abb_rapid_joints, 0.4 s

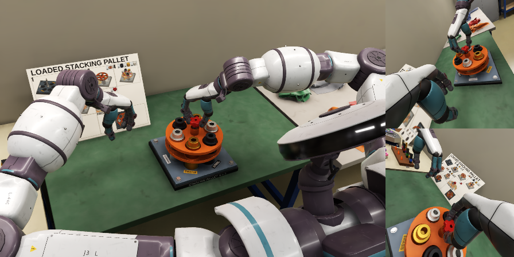R joints 144 35 -95 117 -104 63 -127, 677 62 184, 0 0 -100, 81 58 0, 26, tips 21 35 153, 34 80 154, 9 83 154. L joints 124 73 -72 107 107 -70 -21, 690 331 194, 0 -1 -100, -57 82 -1, 47, tips 22 -25 153, 34 -91 154, 9 -92 155. Torso joints 282. Base. Camera -185 485 921, 70 -34 -63, -37 -92 8
T_ROB_R: MoveAbsJ [143.7,34.6,-95.0,116.9,-103.9,63.5,-126.7], vmax, fine, tool0;
T_ROB_R: g_MoveTo 25.6;
T_ROB_R: Set_thumb [21.0,35.3,152.6];
T_ROB_R: Set_index [33.7,79.7,154.2];
T_ROB_R: Set_middle [8.5,82.9,154.1];
T_ROB_L: MoveAbsJ [124.5,72.5,-72.4,107.4,107.5,-70.2,-20.5], vmax, fine, tool0;
T_ROB_L: g_MoveTo 46.6;
T_ROB_L: Set_thumb [21.7,-24.6,153.2];
T_ROB_L: Set_index [33.7,-91.4,154.3];
T_ROB_L: Set_middle [9.1,-91.7,154.7];
Set_torso [281.8];
Set_base [0.0,0.0,0.0];

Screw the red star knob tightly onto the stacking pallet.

T_ROB_R: MoveAbsJ [143.3,34.6,-95.2,117.0,-104.5,63.3,-126.5], vmax, fine, tool0;
T_ROB_R: g_MoveTo 10.3;
T_ROB_R: Set_thumb [25.0,64.0,142.6];
T_ROB_R: Set_index [30.8,63.3,149.1];
T_ROB_R: Set_middle [8.6,67.7,148.9];
T_ROB_L: MoveAbsJ [124.4,72.5,-72.4,107.3,107.5,-70.2,-20.6], vmax, fine, tool0;
T_ROB_L: g_MoveTo 46.9;
T_ROB_L: Set_thumb [21.8,-23.9,153.3];
T_ROB_L: Set_index [33.3,-91.2,154.3];
T_ROB_L: Set_middle [9.1,-91.7,154.8];
Set_base [0.0,0.2,0.0];
